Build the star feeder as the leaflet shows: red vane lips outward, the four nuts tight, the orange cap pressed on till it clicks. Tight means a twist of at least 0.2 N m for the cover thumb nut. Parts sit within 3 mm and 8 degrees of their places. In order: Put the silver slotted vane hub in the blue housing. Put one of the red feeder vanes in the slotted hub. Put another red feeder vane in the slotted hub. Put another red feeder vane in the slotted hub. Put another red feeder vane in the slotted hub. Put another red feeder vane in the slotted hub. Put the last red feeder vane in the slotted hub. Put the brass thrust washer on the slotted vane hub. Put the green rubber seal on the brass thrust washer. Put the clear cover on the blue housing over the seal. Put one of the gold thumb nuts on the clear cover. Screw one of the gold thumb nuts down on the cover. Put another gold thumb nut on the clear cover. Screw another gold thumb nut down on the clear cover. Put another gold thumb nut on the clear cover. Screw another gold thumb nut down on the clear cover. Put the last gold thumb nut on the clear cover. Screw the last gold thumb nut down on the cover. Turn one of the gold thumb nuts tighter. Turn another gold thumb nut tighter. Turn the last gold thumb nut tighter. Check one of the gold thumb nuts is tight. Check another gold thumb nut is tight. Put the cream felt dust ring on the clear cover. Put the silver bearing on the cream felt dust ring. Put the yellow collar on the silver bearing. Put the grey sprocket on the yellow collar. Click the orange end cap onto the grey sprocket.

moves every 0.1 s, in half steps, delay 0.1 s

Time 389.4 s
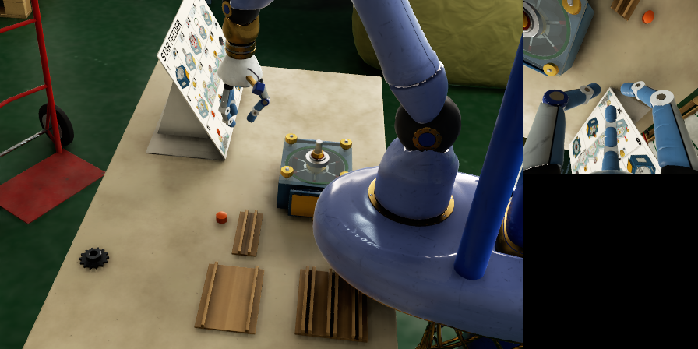C538 R495706560500600500400500508034t500475646i522512647m478513647e537593511

hold
R486498485t500498501i502501500m498501500
R471498469
R448506450t500498500
R430518434
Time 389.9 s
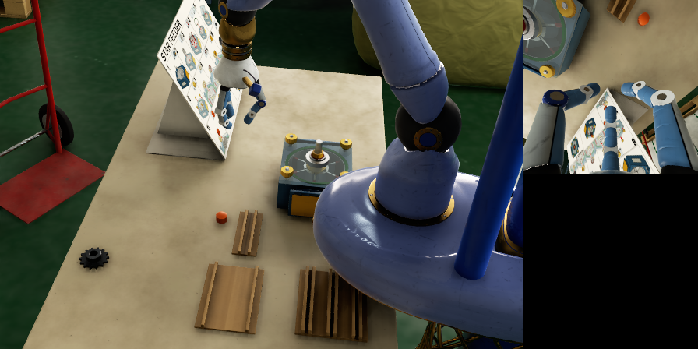C538 R493706557500600500400500508036t500474647i523513647m477513647e537593509

R418526421
R413532414
R413538411
R413540414
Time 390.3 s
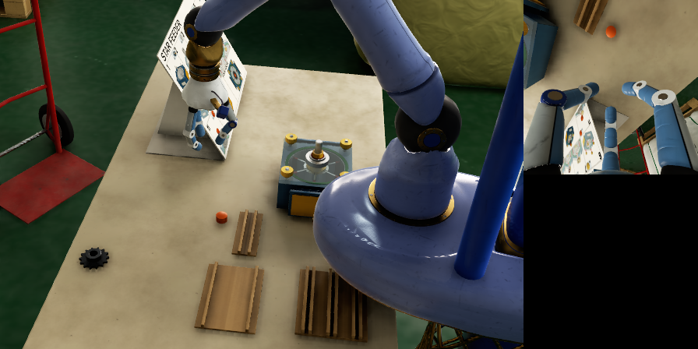C538 R476711541501600500400501508038t500473646i524513647m477514647e528598503

R413542414
R413544414e445554457
R413546414
R413546414
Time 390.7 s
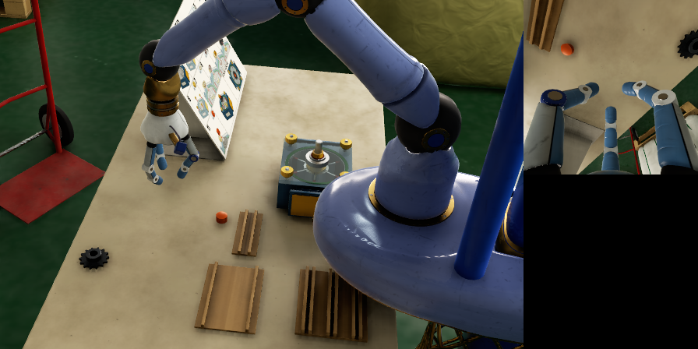C538 R456721521501600500400501508038t500473646i524513647m477514647e513611493

R412546416499500502500
R415546418
R421546423
R430542431
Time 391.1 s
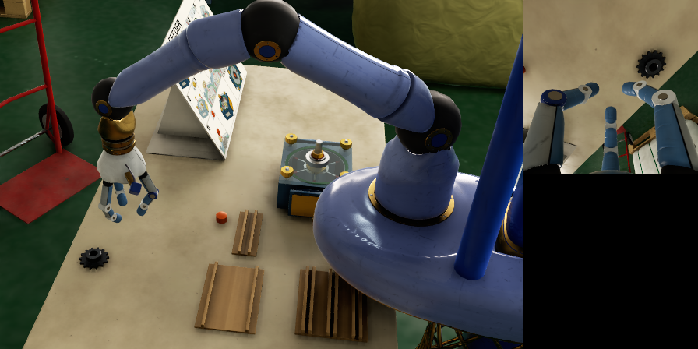C538 R439730505502600500400502508038t500473646i524513647m477514647e505623488

R445538447
R462530467
R482516487
R494504498
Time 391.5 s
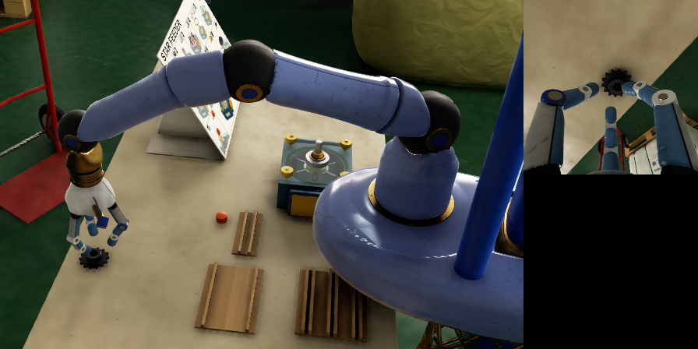C538 R428738494502600500400501508038t500473646i524513647m477514647e499638484

hold
hold
R500500500
hold
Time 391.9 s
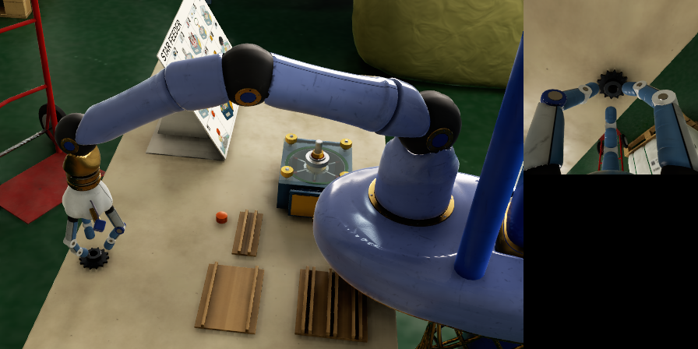C538 R427739493500600500400500508038t500473646i524513647m477514647e499638484

R500502500
R498506499
R496510499
R496510499
R498510499
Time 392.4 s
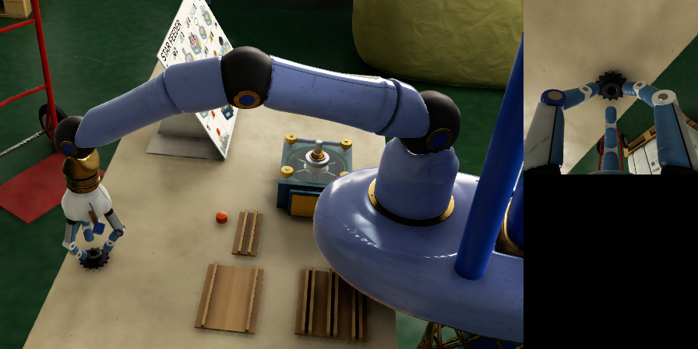C538 R426740493501600500400501508038t500473646i524513647m477514647e498640484

R500510500
R500512500
R500512500
R500512500
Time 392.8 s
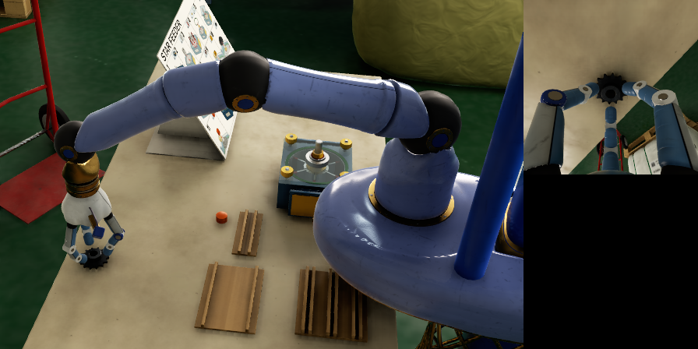C538 R426743493501600500400501508038t500473646i524513647m477514647e498642484

R500512500
R500512500
R502510501
R502510501
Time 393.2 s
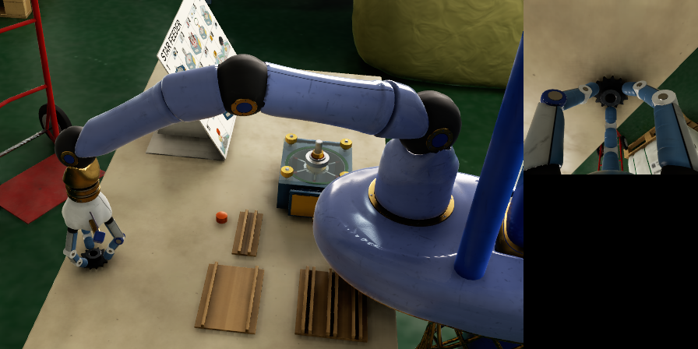C538 R426745493500600500400500508038t500473646i524513647m477514647e497643484

R500500500
hold
hold
hold
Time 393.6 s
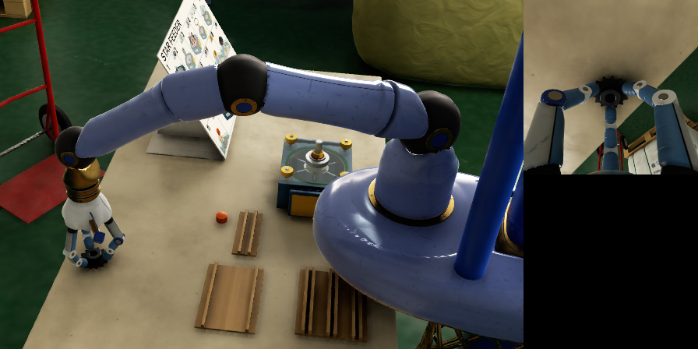C538 R426745493500600500400500508038t500473646i524513647m477514646e497643484

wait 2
R502498501
Rt500502500i497499500m502498500
Rt500508500i499500500m507496500
Rt500501500i497499499m502499499
Rt500505498i491495497m507496497
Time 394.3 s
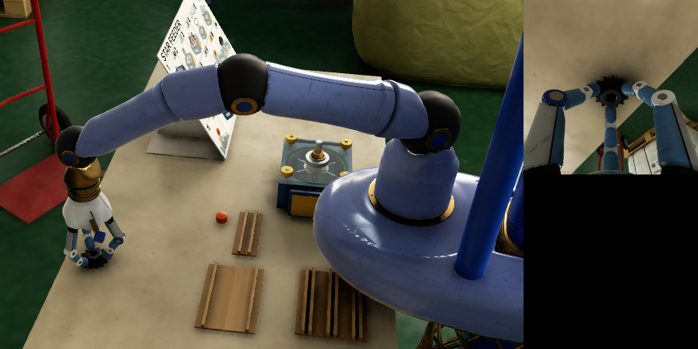C538 R426745493500600500400500508034t500476646i522513647m479512647e497643484

Rt500504500i496497500m501500500
Rt500504501i497498501m498501501
Rt500499500i499499500m501499500
Rt500504497i492495495m508495496
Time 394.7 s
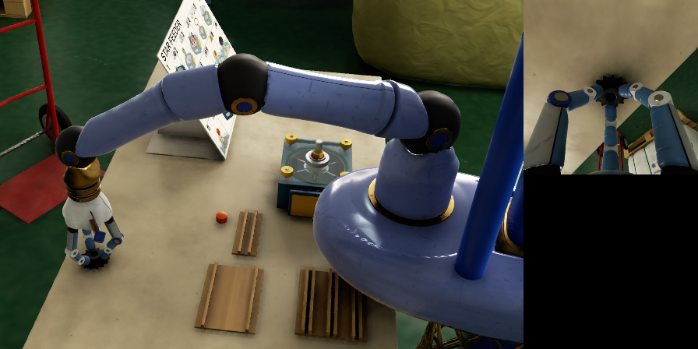C538 R426745493500600500400500508027t500479647i518511647m480511646e497643484

Rt500507496i489494494m511494495
Rt500506498i492496496m508496497
Rt500507497i491495496m509496496
hold
hold
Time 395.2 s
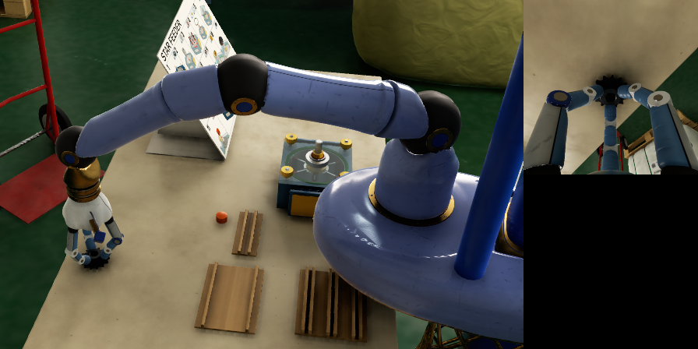C538 R426745493500600500400500508024t500480646i517510645m482510645e497643484

R500478500t500507497i490494495m510495496
R500454500
R500428500
R500416500t500508496i488493494m511494495
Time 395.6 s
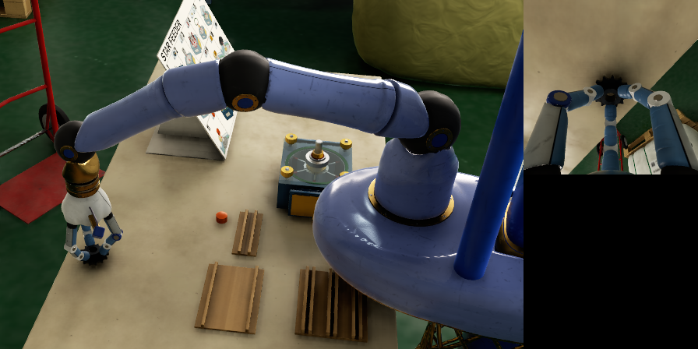C538 R426741493500600500400500508024t500480645i517510645m483510645e498640484

R500420500t500510496i487492493m512493494
R500436500501500498500i486492493m513493494
R500464500
R500486500
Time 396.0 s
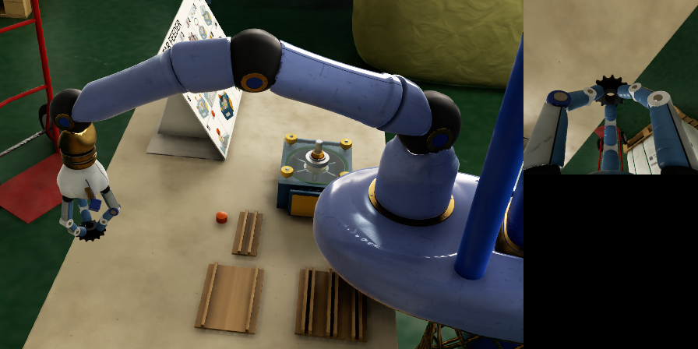C538 R426725493500600500400500508023t500480645i517510645m483510645e501632484

hold
hold
B499500500
B490499500
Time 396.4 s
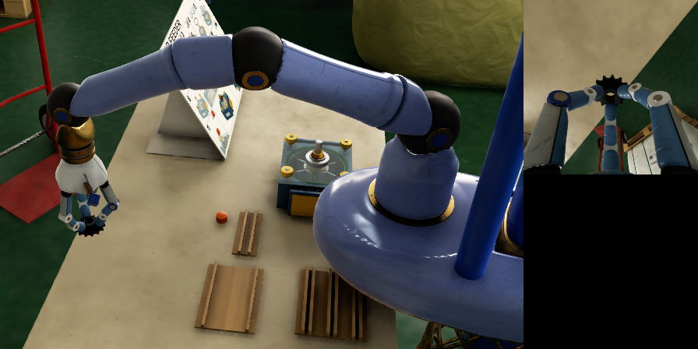C538 R426723493501600500400501508023t500480645i517510645m483510646e502631484

B477498500
B466496500
B465496500
B475498500
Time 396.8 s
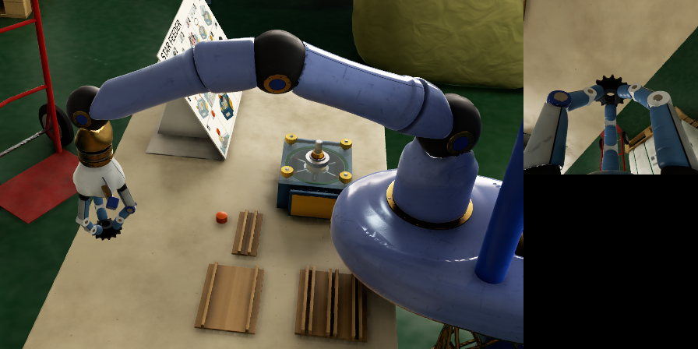C538 R437723491501600500400501508023t500480646i517510645m483510646e510631483

hold
hold
hold
R503498500
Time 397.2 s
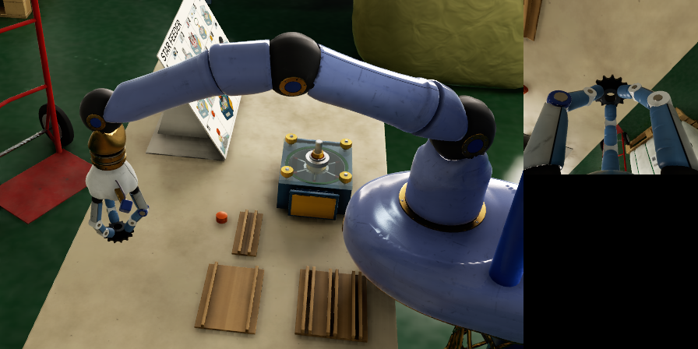C538 R440723490501600500400501508023t500480646i517510645m483510646e516631481

hold
hold
hold
hold
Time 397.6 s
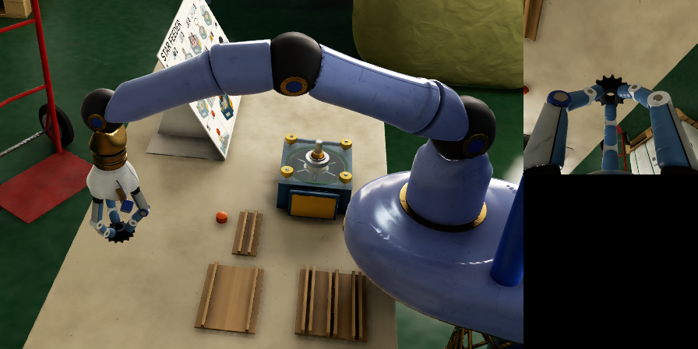C538 R441723490501600500400501508023t500480646i517510645m483510646e516631481

R521490513
R543482527
R570476545
R588478558
